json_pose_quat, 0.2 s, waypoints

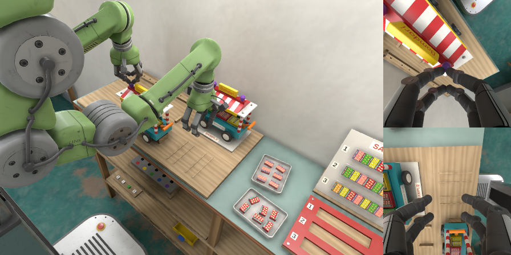R 462 -221 168, 0 1 -100, -100 -3 0, 51, tips 19 -33 146, 18 33 147, -18 34 147, -18 -33 147. L 435 91 226, 21 22 -95, -73 68 0, 1, tips 18 5 146, 18 -12 147, -18 -7 146, -18 5 147. Base. Camera -24 -585 732, 56 46 -69, 66 -75 4
{"right": {"position": [0.462, -0.221, 0.168], "rotation": [0.004, -0.716, 0.698, 0.003], "gripper": 0.051, "thumb": [0.019, -0.033, 0.146], "index": [0.018, 0.033, 0.147], "middle": [-0.018, 0.034, 0.147], "ring": [-0.018, -0.033, 0.147]}, "left": {"position": [0.435, 0.091, 0.226], "rotation": [0.140, -0.393, 0.907, 0.059], "gripper": 0.001, "thumb": [0.018, 0.005, 0.146], "index": [0.018, -0.012, 0.147], "middle": [-0.018, -0.007, 0.146], "ring": [-0.018, 0.005, 0.147]}, "base": [0.000, 0.000, 0.000]}

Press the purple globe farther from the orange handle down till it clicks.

{"right": {"position": [0.464, -0.222, 0.168], "middle": [-0.018, 0.033, 0.147]}, "left": {"position": [0.435, 0.091, 0.236], "rotation": [0.144, -0.393, 0.906, 0.063], "gripper": 0.000, "thumb": [0.018, 0.002, 0.144], "index": [0.018, -0.007, 0.145], "middle": [-0.018, -0.004, 0.144], "ring": [-0.018, 0.001, 0.145]}, "base": [0.000, 0.001, 0.000]}
